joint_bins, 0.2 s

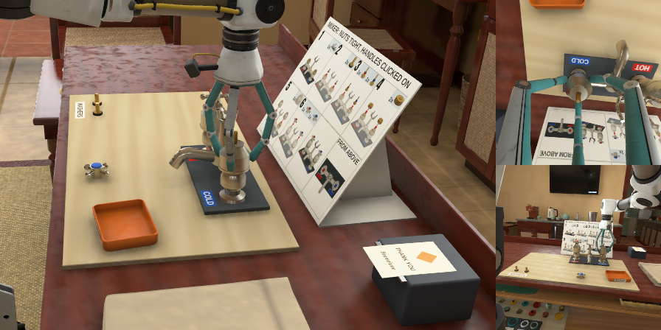R joints 61 42 -59 52 -113 84 124, 648 -379 101, 0 0 -100, 48 88 0, 52, tips 0 -32 200, 29 17 199, -28 16 200. Torso joints 434. Base. Camera 298 -1375 626, 31 83 -45, 94 -33 6

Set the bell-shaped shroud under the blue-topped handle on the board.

128 128 128 128 128 128 128 49 128 136 126 117 122 125 138 122 125 128 128 128 128
